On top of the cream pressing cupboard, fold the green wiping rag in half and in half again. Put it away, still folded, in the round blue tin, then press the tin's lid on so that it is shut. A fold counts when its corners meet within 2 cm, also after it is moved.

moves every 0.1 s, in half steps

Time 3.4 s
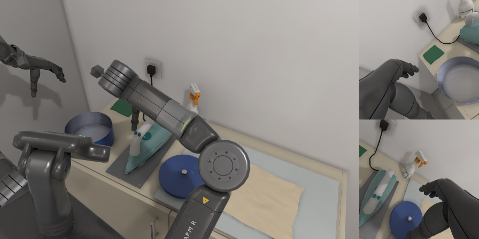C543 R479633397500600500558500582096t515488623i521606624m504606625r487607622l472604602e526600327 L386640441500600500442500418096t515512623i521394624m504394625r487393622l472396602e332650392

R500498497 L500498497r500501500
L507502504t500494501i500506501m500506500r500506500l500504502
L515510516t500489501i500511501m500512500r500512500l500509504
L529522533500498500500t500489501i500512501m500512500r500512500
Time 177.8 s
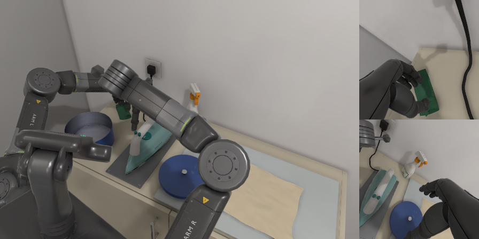C543 R479633397500600500558500582096t515488623i521606624m504606625r487607622l472604602e525600326 L444697487500600500542500409033t515477624i521429625m504428625r488427622l473425609e394624418

L500496497
hold
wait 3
L500506497
L500514497
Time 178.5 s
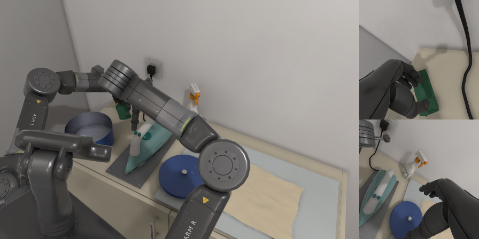C543 R479633397500600500558500582096t515488623i521606624m504606625r487607622l472604602e525600326 L444698487500600500542500409035t515478624i521428625m504428625r488427622l473425609e394624418

L500522497
L501520499
L500518497
L500514497
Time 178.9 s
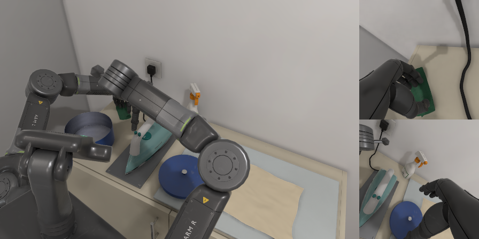C543 R479633397500600500558500582096t515488623i521606624m504606625r487607622l472604602e525600326 L444702487500600500542500409035t515478624i521428625m504428625r488427622l473425609e394626419

L500514497
L500512497
L500512497
L500512497
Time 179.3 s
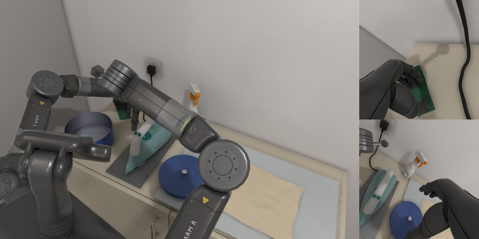C543 R479633397500600500558500582096t515488623i521606624m504606625r487607622l472604602e525600326 L444705487500600500542500409035t515478624i521428625m504428625r488427622l473425609e395628419

L500512497
L500510497
L500506497
Lm500499500
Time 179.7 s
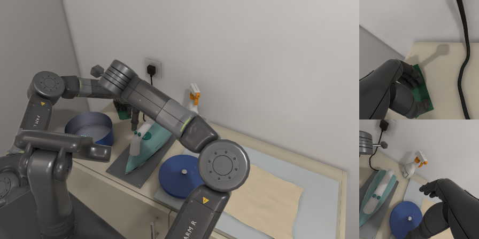C543 R479633397500600500558500582096t515488623i521606624m504606625r487607622l472604602e525600326 L444707487500600501542501409035t515478624i521428625m504428625r488427622l473425609e395628420

hold
hold
hold
L500492497t500501501
L500478497m500499501
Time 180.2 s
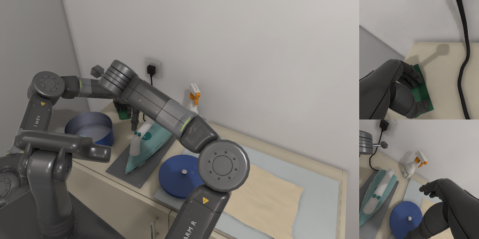C543 R479633397500600500558500582096t515488623i521606624m504606625r487607622l472604602e525600327 L444707487500600500542500409036t515479624i521428625m504428625r488427622l473425609e395628420

L497464497
L494454497
L487452498t500499500m500501500
L480456500
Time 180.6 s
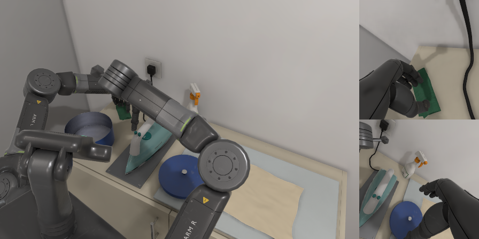C543 R479633397500600500558500582096t515488623i521606624m504606625r487607622l472604602e525600326 L443699487500600500542500409036t515479625i521428625m504427626r488427622l473425609e393625418

L475460500
L473462501
L476464501
L480470500
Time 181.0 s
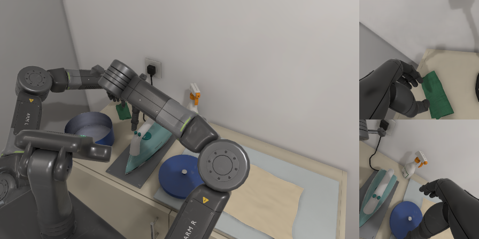C543 R479633397500600500558500582096t515488623i521606624m504606625r487607622l472604602e525600326 L438692488500600500542500409036t515479625i521428625m504428626r488427622l473425609e388622417

L489482497
L496490499
hold
hold
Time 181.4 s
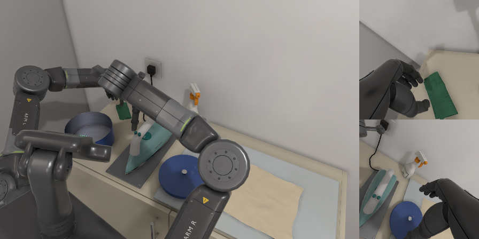C543 R479633397500600500558500582096t515488623i521606624m504606625r487607622l472604602e525600326 L437691488500600500542500409036t515479625i521428625m504428626r488427622l473425609e387622416

hold
L508508503
L517520509500502500500
L524540513500504500500
L525550515501506499500
